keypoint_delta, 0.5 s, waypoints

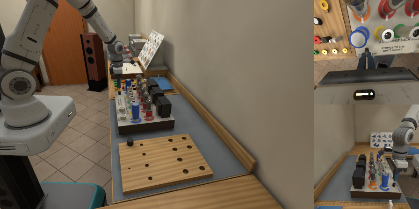R -217 413 976, 0 100 0, 25 0 -97, 5. Base. Camera 532, 1 48 88, 100 -3 0

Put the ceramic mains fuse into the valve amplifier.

R500512500499500504501500496 B500500500
